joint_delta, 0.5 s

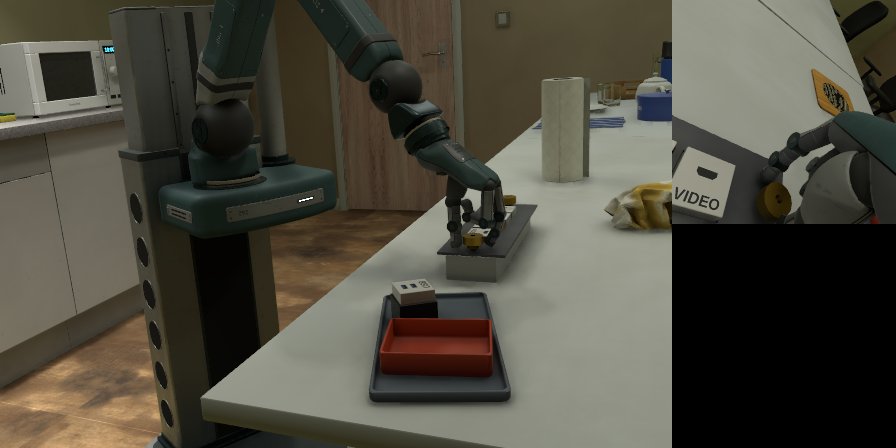R joints -10 21 117 5 0, 583 103 58, 0 0 -100, 99 16 0, 9, tips 0 29 125, 30 64 126, 7 44 70. Torso joints 470. Base. Camera 1216 -565 318, -80 55 -24, 58 81 -8

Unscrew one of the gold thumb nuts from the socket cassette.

R499500500500501491t517506498i486493498m500500500 B500500500
